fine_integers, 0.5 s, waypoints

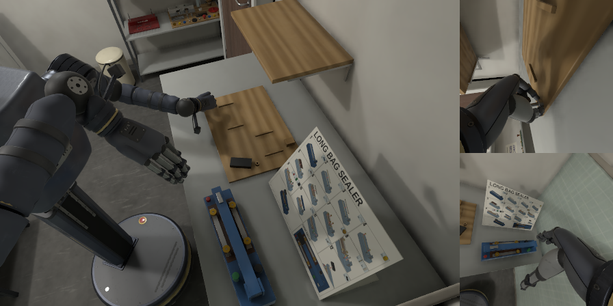R 440 29 439, 0 0 -100, 100 0 0, 96, tips 15 -12 123, 21 106 124, 4 106 125, -13 107 122, -28 104 102. L 268 613 23, -43 57 -70, -80 -61 -1, 6, tips 15 -31 125, 15 -61 126, 6 -44 74, -10 -40 65, -21 -39 59. Camera 728 -245 931, -24 55 -80, 95 30 -8
43987,2884,43857,-22208,-22210,-6,9600,1494,-1203,12307,2111,10564,12424,395,10632,12533,-1254,10667,12163,-2815,10435,10223,26752,61268,2282,-23460,11576,9748,639,1520,-3108,12453,1530,-6124,12595,643,-4369,7371,-985,-4048,6511,-2127,-3870,5908

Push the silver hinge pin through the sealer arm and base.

43984,2914,43862,-22195,-22226,0,9600,1492,-1200,12307,2112,10562,12425,393,10631,12533,-1256,10666,12164,-2816,10434,10224,26667,61246,2127,-23569,11647,9697,0,1723,-4827,11902,1852,-4218,11935,651,-4387,6787,-976,-4039,5954,-1969,-3878,5389
